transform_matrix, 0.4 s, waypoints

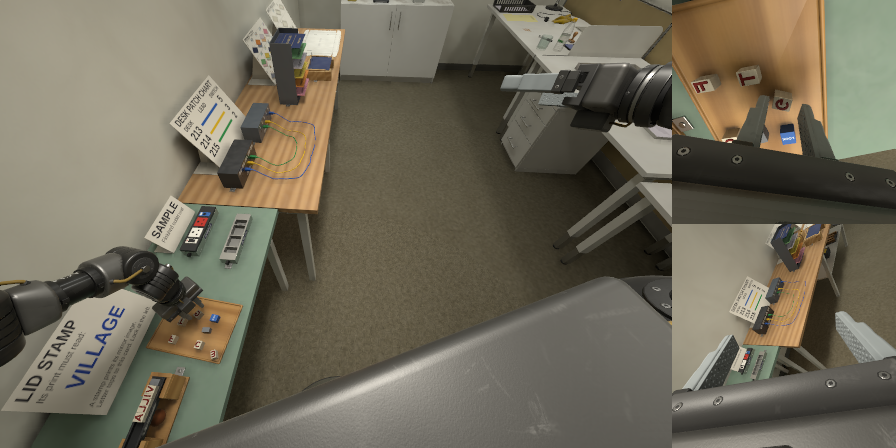R 421 -455 639, 91 18 -36, 4 -93 -37, 110. L 510 306 51, 0 0 -100, 61 -79 0, 34. Camera 122 -25 844, 57 -19 -80, -32 -95 0
right matrix: 0.406 0.041 0.913 0.421 -0.319 -0.930 0.184 -0.455 0.857 -0.366 -0.364 0.639; gripper: 0.110
left matrix: 0.791 0.612 0.003 0.510 0.612 -0.791 0.002 0.306 0.003 0.000 -1.000 0.051; gripper: 0.034

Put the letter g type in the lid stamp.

right matrix: 0.404 0.041 0.914 0.419 -0.319 -0.930 0.183 -0.453 0.857 -0.366 -0.363 0.640
left matrix: 0.793 0.609 0.002 0.510 0.609 -0.793 0.002 0.306 0.003 -0.001 -1.000 0.033
